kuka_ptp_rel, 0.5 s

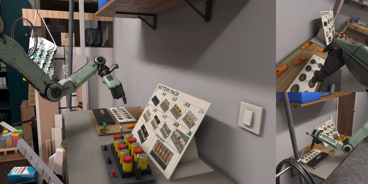R joints 12 34 85 -46 -111 99, 648 -279 138, 26 -21 -94, -58 -82 2, 79, tips 19 -11 148, 19 121 150, 8 52 89, -13 48 80. Torso joints 670. Base. Camera -422 -1006 453, 85 49 -20, 50 -87 2

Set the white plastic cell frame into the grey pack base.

PTP_REL {A1 -3.94, A2 6.84, A3 -20.74, A4 2.42, A5 3.99, A6 17.84}
